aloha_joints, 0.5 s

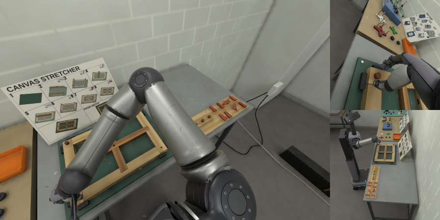R joints 113 14 57 120 -126 -38 79, 379 128 49, -2 1 -100, 65 76 -1, 35, tips 13 16 104, 20 61 105, 5 66 105, -8 34 55. Torso joints 774. Base. Head -43 48. Camera 109 -55 587, 49 -46 -74, -68 -73 0
[1.980, 0.240, 0.998, 2.094, -2.191, -0.655, 1.380, 0.44, 0.013, 0.016, 0.104, 0.020, 0.061, 0.105, 0.005, 0.066, 0.105, -0.008, 0.034, 0.055, 0.774, 0.000, 0.000, 0.000, -0.754, 0.839]

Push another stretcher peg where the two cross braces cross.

[2.040, 0.248, 1.014, 2.106, -2.105, -0.644, 1.340, 0.37, 0.013, 0.018, 0.104, 0.020, 0.061, 0.105, 0.005, 0.061, 0.105, -0.008, 0.034, 0.055, 0.774, 0.000, 0.000, 0.000, -0.754, 0.839]
